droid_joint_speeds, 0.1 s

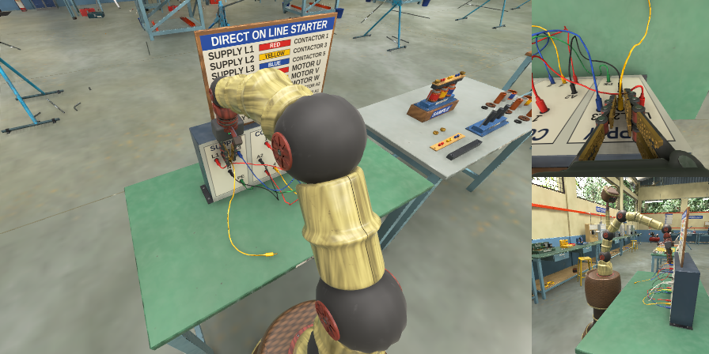R joints 0 11 19 82 0 58 -4, 678 5 248, 19 1 -98, -7 100 -1, 16. Torso joints 170. Base. Head -25 46. Camera 51 157 803, 62 -30 -72, -43 -90 0

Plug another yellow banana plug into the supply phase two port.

[0.00, -0.02, 0.01, 0.03, 0.00, -0.02, 0.00, 0.80, 0.000, 0.000, 0.000, 0.00, 0.00, 0.00]
